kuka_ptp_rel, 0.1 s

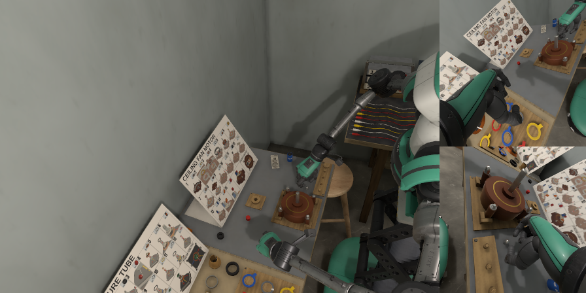R joints 51 53 -93 101 48 -25 13, 392 -119 25, -1 1 -100, 63 78 0, 12, tips 17 28 106, 18 67 108, 6 43 74, -10 40 66, -22 39 60. L joints 73 88 -95 109 107 -36 -25, 400 319 188, -11 -14 -98, -82 58 1, 31, tips 16 -15 107, 16 -78 108, 6 -44 75, -10 -40 66, -22 -39 59. Torso joints 359. Base. Camera 238 836 1235, 37 -62 -70, -91 -39 -13

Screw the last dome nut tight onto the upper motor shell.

R: PTP_REL {A1 -0.29, A2 -0.45, A3 0.09, A4 -0.41, A5 -0.49, A6 -0.19, A7 0.28}
R: GRIP(11.0)
R: SET_thumb({thumb_x 0.6, thumb_y 1.4, thumb_z -0.1})
R: SET_index({index_x 0.0, index_y -2.0, index_z 0.0})
L: GRIP(31.4)
